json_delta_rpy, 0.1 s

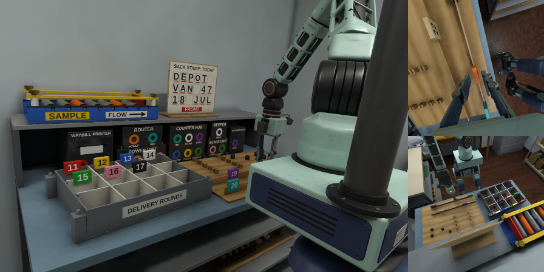R 364 -239 868, 0 -1 -100, -100 2 0, 33. Base. Camera -196 522 1171, 75 -62 -23, -62 -78 9

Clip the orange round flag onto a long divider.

{"arm": {"position": {"x": 0.9, "y": 0.3, "z": -6.0}, "grip": 0.21}}
